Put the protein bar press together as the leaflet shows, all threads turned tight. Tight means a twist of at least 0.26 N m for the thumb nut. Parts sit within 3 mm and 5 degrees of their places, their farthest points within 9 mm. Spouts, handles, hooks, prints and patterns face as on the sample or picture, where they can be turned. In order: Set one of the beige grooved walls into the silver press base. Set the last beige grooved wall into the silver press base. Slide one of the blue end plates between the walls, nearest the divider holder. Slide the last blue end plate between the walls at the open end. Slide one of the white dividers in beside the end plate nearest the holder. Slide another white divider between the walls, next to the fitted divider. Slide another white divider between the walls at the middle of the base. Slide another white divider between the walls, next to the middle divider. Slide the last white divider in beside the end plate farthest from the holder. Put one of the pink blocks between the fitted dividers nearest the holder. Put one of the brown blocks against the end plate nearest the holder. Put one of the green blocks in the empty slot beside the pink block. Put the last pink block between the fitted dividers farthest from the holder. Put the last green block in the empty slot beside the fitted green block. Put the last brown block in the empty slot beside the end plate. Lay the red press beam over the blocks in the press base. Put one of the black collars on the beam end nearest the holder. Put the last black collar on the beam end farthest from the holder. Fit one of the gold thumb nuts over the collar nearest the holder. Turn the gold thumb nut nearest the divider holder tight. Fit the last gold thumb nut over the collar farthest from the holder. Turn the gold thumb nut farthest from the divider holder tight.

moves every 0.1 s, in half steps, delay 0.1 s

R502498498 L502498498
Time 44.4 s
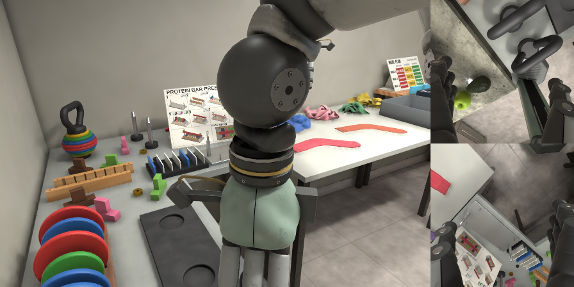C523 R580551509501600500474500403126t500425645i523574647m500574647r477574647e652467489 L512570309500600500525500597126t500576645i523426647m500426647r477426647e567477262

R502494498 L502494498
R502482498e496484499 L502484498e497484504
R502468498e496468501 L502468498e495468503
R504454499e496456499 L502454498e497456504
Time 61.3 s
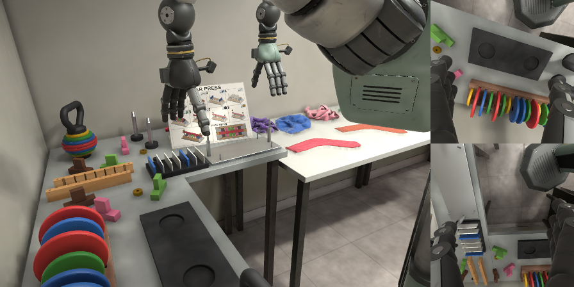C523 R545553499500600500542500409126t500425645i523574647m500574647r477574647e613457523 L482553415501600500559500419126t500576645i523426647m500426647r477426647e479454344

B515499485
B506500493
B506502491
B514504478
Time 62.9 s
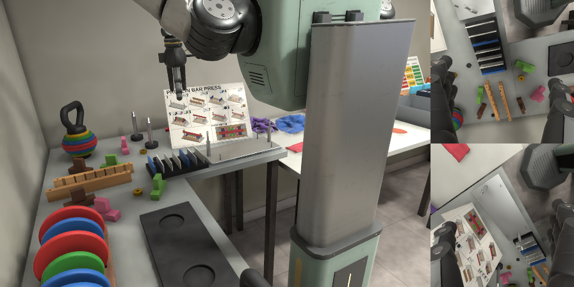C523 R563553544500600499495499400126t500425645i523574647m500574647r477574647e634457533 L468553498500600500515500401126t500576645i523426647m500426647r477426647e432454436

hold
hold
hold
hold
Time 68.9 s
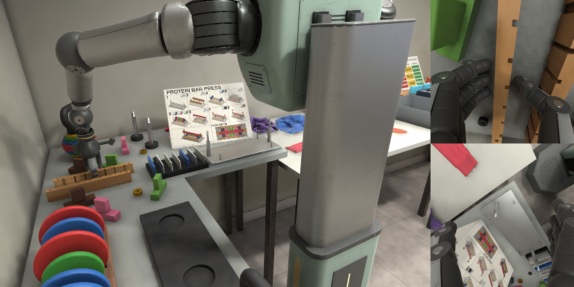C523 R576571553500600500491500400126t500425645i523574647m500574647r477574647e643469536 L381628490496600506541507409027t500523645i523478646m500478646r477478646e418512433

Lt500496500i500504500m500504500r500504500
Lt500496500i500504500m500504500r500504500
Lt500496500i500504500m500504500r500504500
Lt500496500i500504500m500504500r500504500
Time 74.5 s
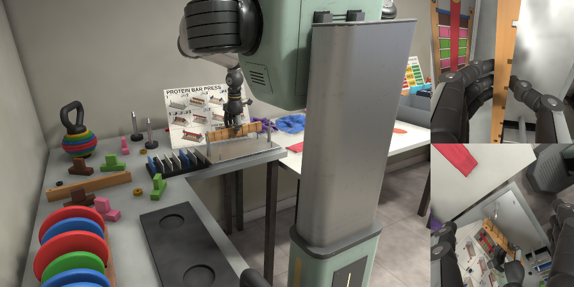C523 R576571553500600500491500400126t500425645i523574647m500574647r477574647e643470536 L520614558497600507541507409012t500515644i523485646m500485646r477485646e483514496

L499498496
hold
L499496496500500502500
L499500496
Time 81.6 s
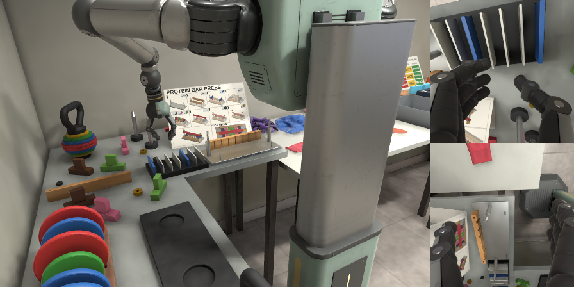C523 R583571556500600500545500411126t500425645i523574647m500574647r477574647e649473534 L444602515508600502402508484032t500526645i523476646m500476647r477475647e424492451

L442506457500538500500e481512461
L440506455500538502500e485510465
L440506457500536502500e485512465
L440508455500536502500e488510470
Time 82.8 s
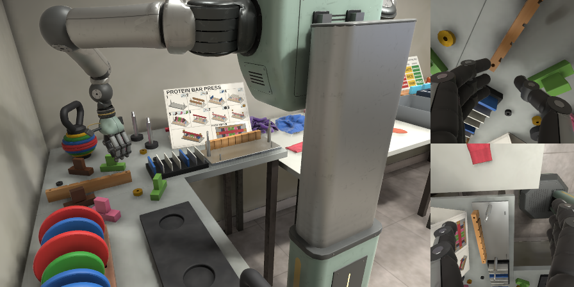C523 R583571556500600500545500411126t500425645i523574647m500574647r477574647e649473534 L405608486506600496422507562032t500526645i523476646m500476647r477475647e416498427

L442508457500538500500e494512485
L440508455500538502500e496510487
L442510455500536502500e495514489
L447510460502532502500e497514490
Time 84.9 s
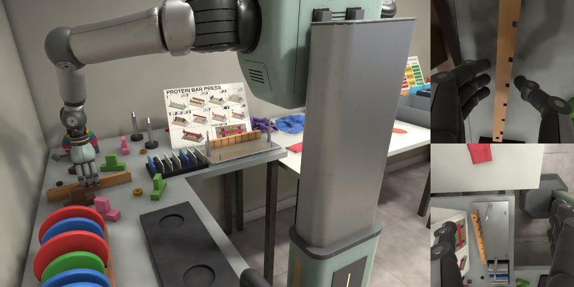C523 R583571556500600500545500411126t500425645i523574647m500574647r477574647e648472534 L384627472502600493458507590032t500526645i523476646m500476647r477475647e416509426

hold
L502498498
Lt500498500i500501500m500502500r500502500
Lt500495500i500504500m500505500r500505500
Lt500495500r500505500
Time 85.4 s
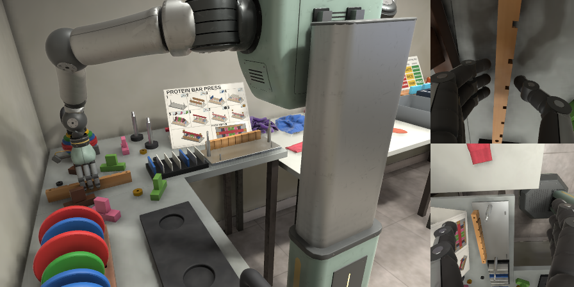C523 R583571556500600500545500411126t500425645i523574647m500574647r477574647e648472534 L384628472502600494458507590031t500525645i523476646m500477647r477476647e416510426

Lt500495500i500504500m500505500r500505500
Lt500495500i500504500m500505500r500505500
Lt500495500i500504500m500505500r500505500
Lt500495500i500504500m500505500r500505500
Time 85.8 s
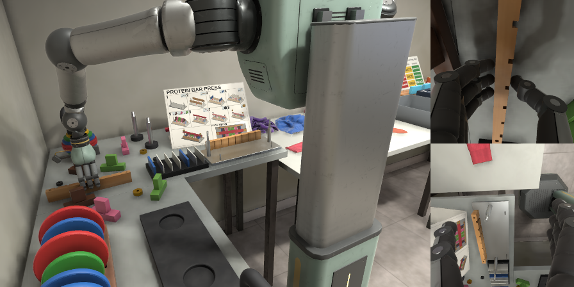C523 R583571556500600500545500411126t500425645i523574647m500574647r477574647e648472534 L384628472502600494458507590019t500520645i523481646m500483647r477482647e416510426

Lt500497500i500504500m500505500r500505500
Lt500500499i500504501m500500499r500501500
Lt500500499i500505500m500500499
Lt500492497i500502499m500504499r500505498
Lt500479491i500508496m500511497r500512496
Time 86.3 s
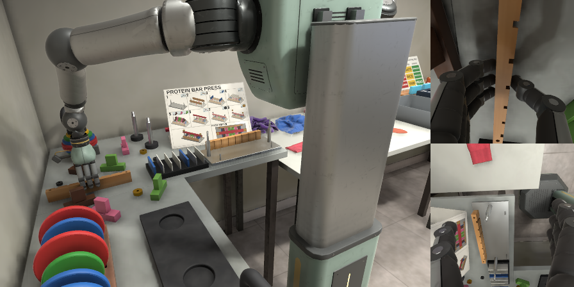C523 R583571556500600500545500411126t500425645i523574647m500574647r477574647e648472534 L384627472502600494458507590017t500519645i523485647m500484646r477485647e416510426

Lt500469484i500513494m500517494r500517493
Lt500467482i500516493m500518492r500518492
Lm500518492
Lt500469483i500516493r500518492
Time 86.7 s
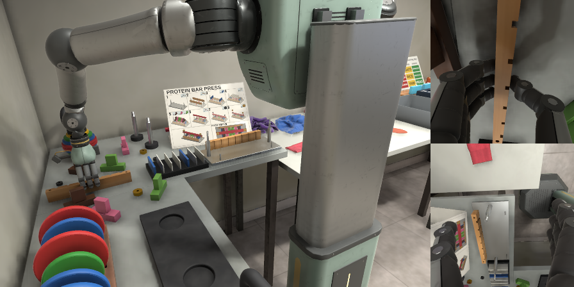C523 R583571556500600500545500411126t500425645i523574647m500574647r477574647e648472534 L384628472502600494458507590012t500516644i523486646m500486646r477486647e416510426

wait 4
L504496501
hold
hold
hold
L502482498
L508466499
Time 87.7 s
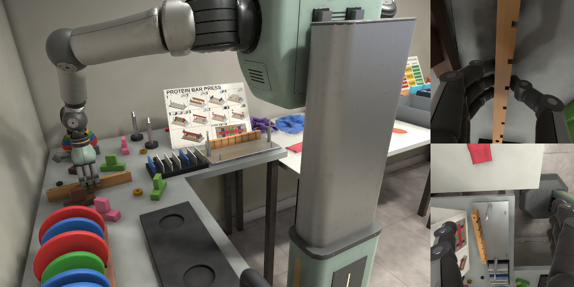C523 R583571556500600500545500411126t500425645i523574647m500574647r477574647e648472534 L384628472502600494458507590012t500516644i523486646m500486646r477486647e416510426

L527448506
L549434513
L572430522
L587440527
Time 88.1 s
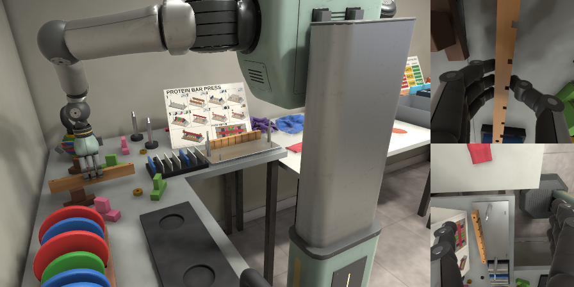C523 R583571556500600500545500411126t500425645i523574647m500574647r477574647e649472534 L389618474502600494458506590012t500516644i523486646m500486646r477486647e415505421

L598456532e501480506
L604468535e503482521
L606476535t500470483m500519491
L606480535
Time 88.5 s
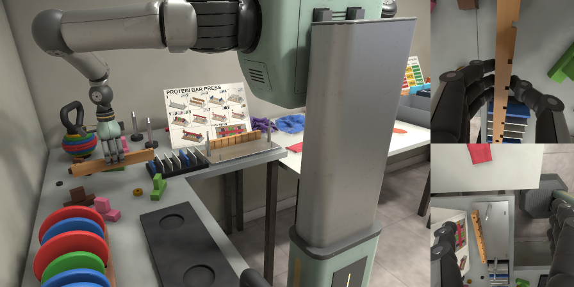C523 R583571556500600500545500411126t500425645i523574647m500574647r477574647e648472534 L409608481502600494458506590012t500516644i523486646m500486646r477486647e415500421

L608484536
L606488535
L606490535
L608490538500500498500e518498569
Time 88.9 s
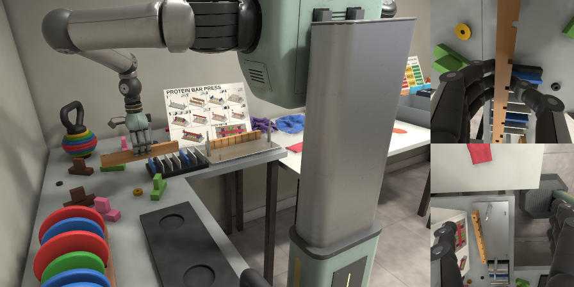C523 R583571556500600500545500411126t500425645i523574647m500574647r477574647e648472534 L432605489502600494458506590012t500516644i523486646m500486646r477486647e416500429

L606490537
L604492537
L606494535
L606494535500502498500
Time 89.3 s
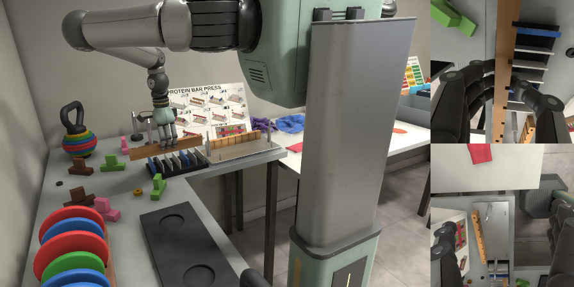C523 R583571556500600500545500411126t500425645i523574647m500574647r477574647e648472534 L455603498502600494458506590012t500516644i523486646m500486646r477486647e420500444

L606492537e546504585
Re496500501 L606494535e558490589
Re496498501 L604494535e564484586
L604496537e567492580
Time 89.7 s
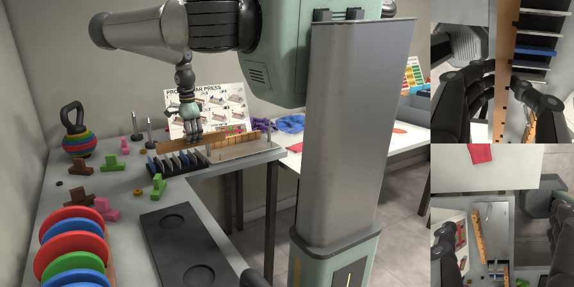C523 R583571556500600500545500411126t500425645i523574647m500574647r477574647e648472534 L478603507502600494458506591012t500516644i523486646m500486646r477486647e430501462

L602496537
Re496500501 L602498537e581498572
L602500537e589488567
Re495504503 L601500539500500500500e592496562
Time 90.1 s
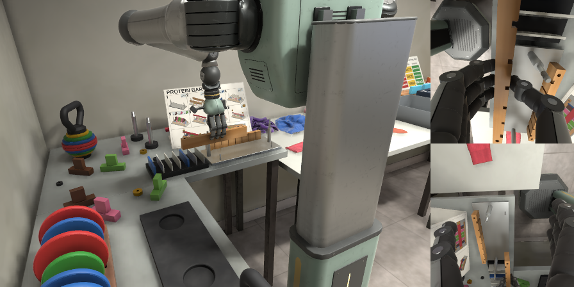C523 R583571556500600500545500411126t500425645i523574647m500574647r477574647e648471534 L501602516502600494458506591012t500516644i523486646m500486646r477486647e446499479

L601506539e593512556
L598514538e594520548
L586528537500500498500
L566542532
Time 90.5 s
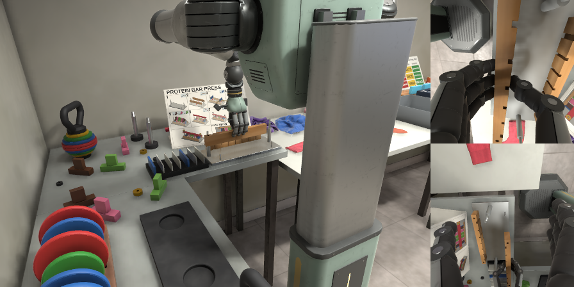C523 R583571556500600500545500411126t500425645i523574647m500574647r477574647e648472534 L523604525502600493458507591012t500516644i523486646m500486646r477486647e466501492

L536542517
L511530506
L498516498
hold
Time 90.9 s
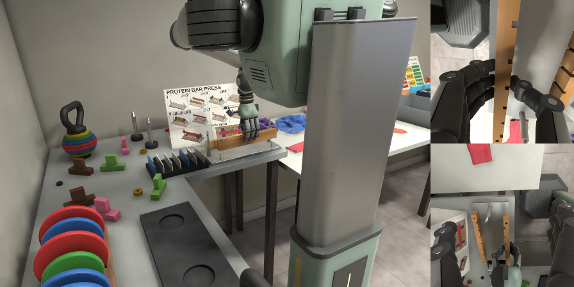C523 R583571556500600500545500411126t500425645i523574647m500574647r477574647e648471534 L533613531503600493458507591012t500516644i523486646m500486646r477486647e478507495

L499498496t500471484i500517492m500520491
hold
hold
hold
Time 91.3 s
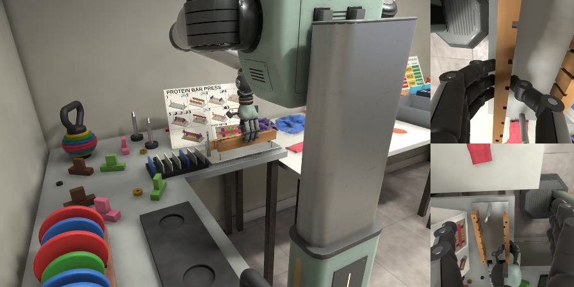C523 R583571556500600500545500411126t500425645i523574647m500574647r477574647e648472534 L532614530503600494458507591012t500516644i523486646m500486646r477486647e478508495

hold
L497498495
L495498495
hold
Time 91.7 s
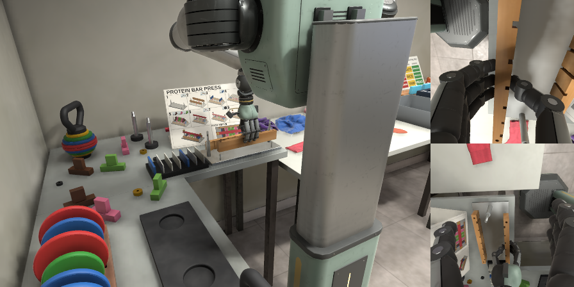C523 R583571556500600500545500411126t500425645i523574647m500574647r477574647e648472534 L532614530503600494458507591012t500516644i523486646m500486646r477486647e477508495

hold
hold
L500502498
L498506500498500500500
L496506499
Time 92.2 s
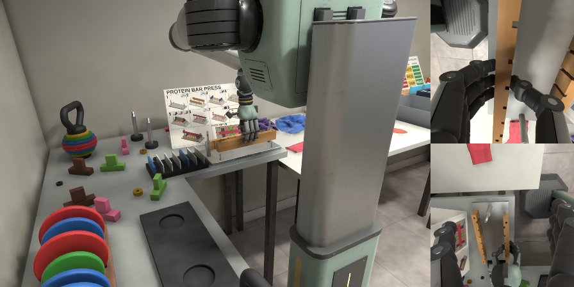C523 R583571556500600500545500411126t500425645i523574647m500574647r477574647e648472534 L532614530503600494458507591012t500516644i523486646m500486646r477486647e477508495

L496506499498502498500
L498508498
L498510498500500500500
L498510498
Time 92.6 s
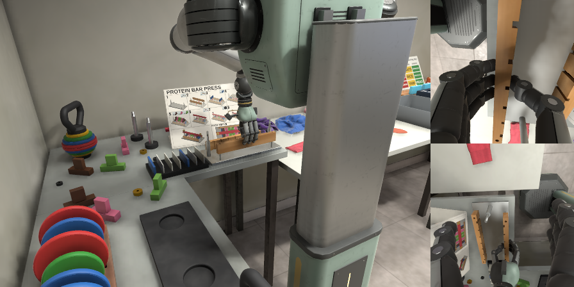C523 R583571556500600500545500411126t500425645i523574647m500574647r477574647e648472534 L532616531504600492459509591012t500516644i523486646m500486646r477486647e478509495

L499510496
L499506496
hold
hold
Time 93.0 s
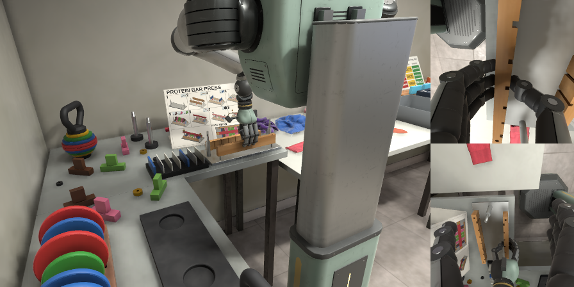C523 R583571556500600500545500411126t500425645i523574647m500574647r477574647e648472534 L532619531504600492459509591012t500516644i523486646m500486646r477486647e478511495

hold
Re498512500 L498504498
L498510498498500500500
L500516498
L500518500498500500500t500471485m500521490
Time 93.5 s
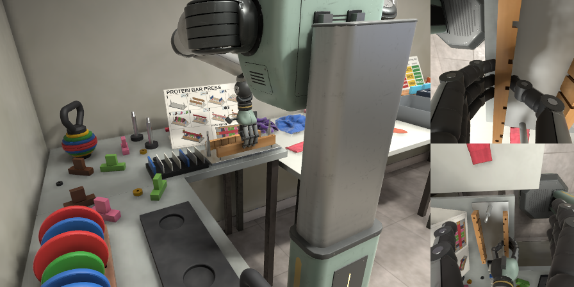C523 R583571556500600500545500411126t500425645i523574647m500574647r477574647e649473534 L532620531504600491459509591012t500516644i523486646m500486646r477486647e479513495

L500518498498500498500
L500512498
hold
L500502498t500478490i500512495m500516493r500514495
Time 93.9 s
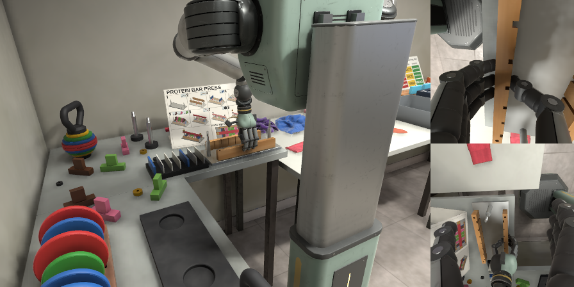C523 R583571556500600500545500411126t500425645i523574647m500574647r477574647e649473534 L531624531505599490459511591012t500516644i523486646m500486646r477486647e480515495

Lt500492497i500504498m500506498r500505498
Lt500501500i500499500m500499500r500499500
hold
Lt500501500
Li500499500m500499500r500499500
Lt500502500i500497500m500498500r500497500
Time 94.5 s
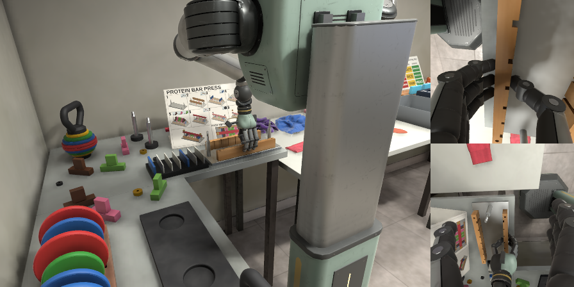C523 R583571556500600500545500411126t500425645i523574647m500574647r477574647e649473534 L532624531505599490459511591016t500518645i523484646m500484647r477484647e480515495

Lt500507500i500493500m500493500r500492500
Lt500509500i500493500m500493500
Lt500505500i500495500
hold
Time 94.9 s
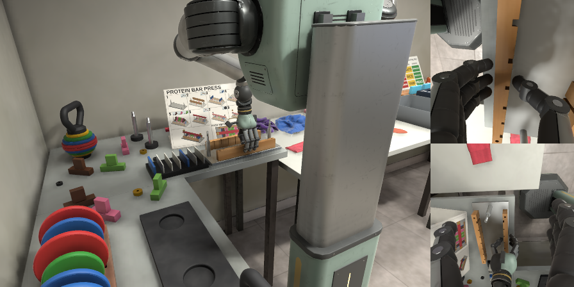C523 R583571556500600500545500411126t500425645i523574647m500574647r477574647e649473534 L532624531505599490459511591029t500525645i523478646m500478647r477477647e480515495

hold
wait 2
L499486496
L497472495500498500500
L487460492500488500500
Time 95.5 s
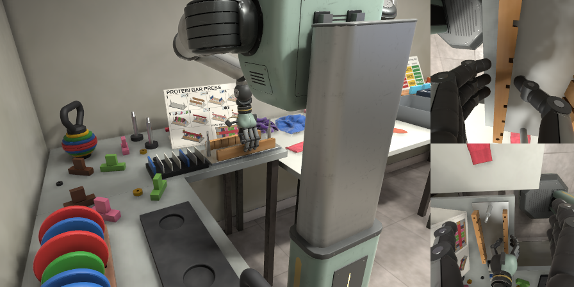C523 R583571556500600500545500411126t500425645i523574647m500574647r477574647e649473534 L532622531505599490459511591031t500526645i523476646m500476647r477476647e480515495

L478454487500478500500t500498500i500501500m500502500r500503499
L468452485500472500500t500495500i500504500m500505500r500506499
L462454482500466500500m500505500r500506500
L458458482500464500500t500495500i500504500m500505500r500505500
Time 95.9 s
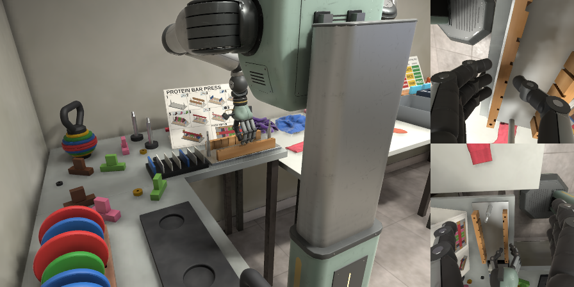C523 R583571556500600500545500411126t500425645i523574647m500574647r477574647e649473534 L526613529506599491444510582026t500523645i523478646m500479647r477480646e471510493

L458460480500464498500t500495500i500504500m500504500r500504500
L456462480500464498500t500499500i500499500m500501500r500501500
L454468481500464500500t500494498i500503499m500503499r500503499e451470473
L449472478500464500500t500499500i500501500m500501500r500501500e453460475
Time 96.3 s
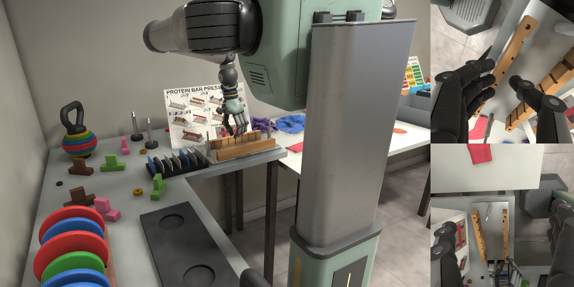C523 R583571556500600500545500411126t500425645i523574647m500574647r477574647e649473534 L517605525509599494424510564018t500519645i523481646m500483647r477484646e458507487

L447476478500466500500t500498500i500501500m500501500
L443480478500464500500t500494498i500502499m500504499r500503499
L438484479500464500500t500488496i500506499m500507498r500506498
L435486476500464500500t500501501i500502501m500500501r500499501
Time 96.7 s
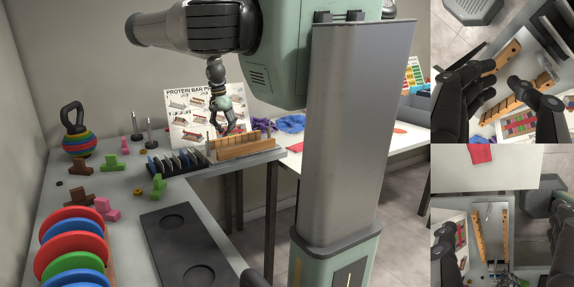C523 R583571556500600500545500411126t500425645i523574647m500574647r477574647e649473534 L505600521510599497409510541011t500515644i523483646m500486646r477486646e447502480

L435490476500464500500t500505502i500500501m500497501r500497501
L433492476502464500500
L435496476502464500500
L434500478500464500500e460500452
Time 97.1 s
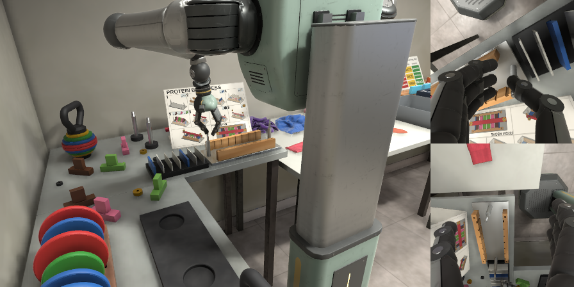C523 R583571556500600500545500411126t500425645i523574647m500574647r477574647e649473534 L491598516510599501402510515014t500516645i523484646m500485647r477484646e435502469

L436504481500464500500e466498455
L438508481500464500500
L442514482502464500500
L448526482502464500500
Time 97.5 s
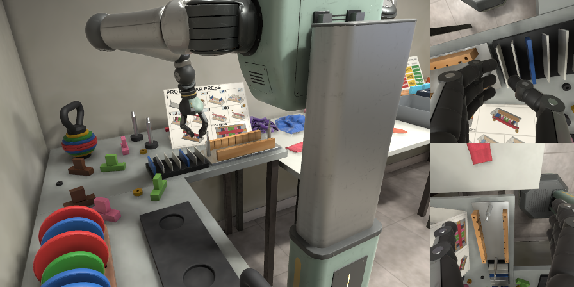C523 R583571556500600500545500411126t500425645i523574647m500574647r477574647e649473534 L478600512509599504401510488015t500517645i523484646m500484647r477484646e427502458

L454534485500466500500
L459538488500468502500
L467538491500472502500
L480534495502484500500
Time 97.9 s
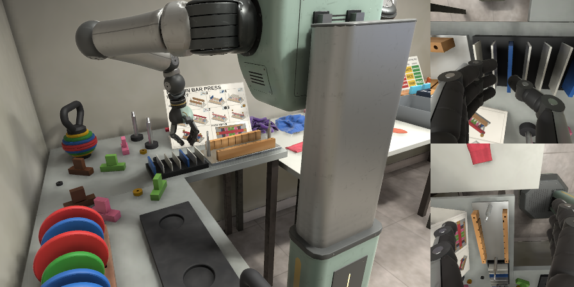C523 R583571556500600500545500411126t500425645i523574647m500574647r477574647e649473534 L468607510507600506407509463015t500517645i523484646m500484647r477484646e423506450

L492528497502494500500
L498514498
L500504498500500500500
L500498498
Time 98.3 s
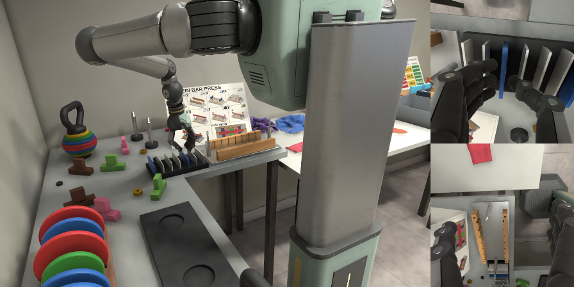C523 R583571556500600500545500411126t500425645i523574647m500574647r477574647e649473534 L466613510507599508409509459015t500517645i523484646m500484647r477484646e423510449

hold
hold
hold
L502498498
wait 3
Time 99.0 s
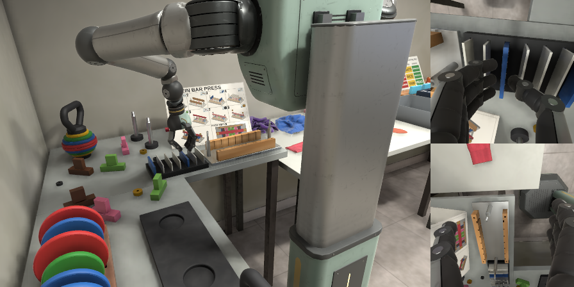C523 R583571556500600500545500411126t500425645i523574647m500574647r477574647e649473534 L466612510507599507409509459015t500517645i523484646m500484647r477484646e423510449

L502510498
L502524498498500502500
L500532498
L500534498
L500530498
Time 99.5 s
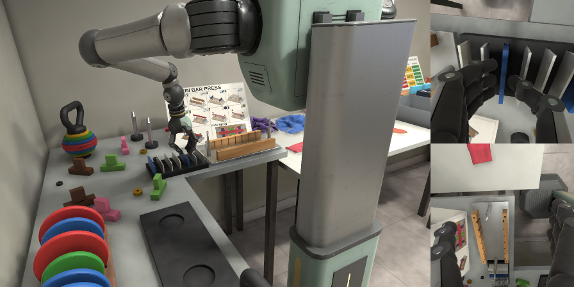C523 R583571556500600500545500411126t500425645i523574647m500574647r477574647e649473534 L466617510506600506409508459015t500517645i523484646m500484647r477484646e424512450

L500522498
L501514496
hold
hold
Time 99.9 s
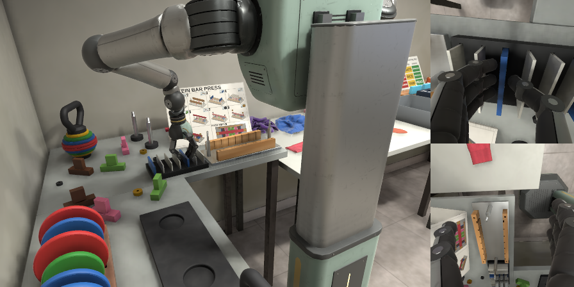C523 R583571556500600500545500411126t500425645i523574647m500574647r477574647e649473534 L466622510506600506409508459015t500517645i523484646m500484647r477484646e425515451

Lt500499500i500501500m500502500r500501500
Lt500495500i500505500m500505500r500505500
Lm500505500
Lt500495500i500505500m500505500r500505500
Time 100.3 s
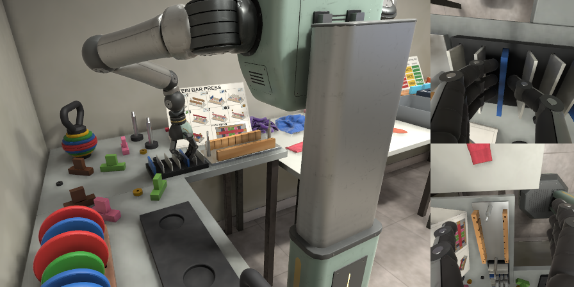C523 R583571556500600500545500411126t500425645i523574647m500574647r477574647e649473534 L467622510506600506409508459010t500515645i523487647m500487647r477486647e425515451

Lt500495500i500505500m500505500r500505500
Lt500501500i500505500m500506500r500505500
Lt500494498i500503499m500503499r500503499
Lt500482491i500508496m500509496r500508496
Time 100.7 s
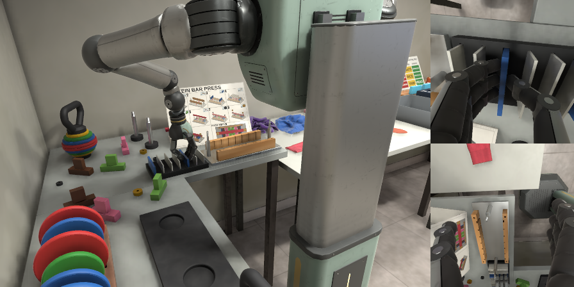C523 R583571556500600500545500411126t500425645i523574647m500574647r477574647e649473534 L467622510506600506409508459005t500514646i523491647m500491647r477491647e425515451

Lt500470482i500513493m500513492r500513493
Lt500468479i500515492m500516491r500515492
Lt500469481i500516493m500517492r500516493
Li500516492r500516492
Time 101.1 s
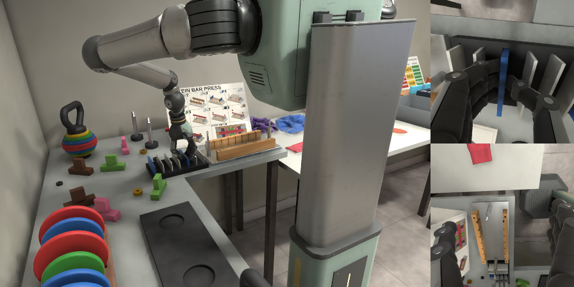C523 R583571556500600500545500411126t500425645i523574647m500574647r477574647e649473534 L466622510506600506409508459002t500511644i523491646m500491646r477491646e425515451

Lt500471482
hold
hold
hold
